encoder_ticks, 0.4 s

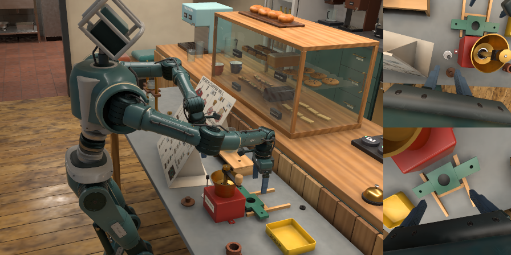R joints 75 39 -88 63 83 -78 -143, 567 -313 104, -1 -1 -100, 22 98 -1, 104. L joints 95 -18 -101 79 -94 79 -91, 368 -185 210, 19 -2 -98, -15 -99 0, 36. Torso joints 432. Base. Camera -217 -1519 982, 34 84 -42, 93 -36 3
2897,2496,1041,2761,2990,1161,416,104,3133,1846,901,2948,984,2943,1013,36,432,0,0,2048

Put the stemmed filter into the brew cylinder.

2856,2460,1037,2702,2979,1206,259,104,3133,1847,901,2948,984,2943,1013,36,432,0,0,2048
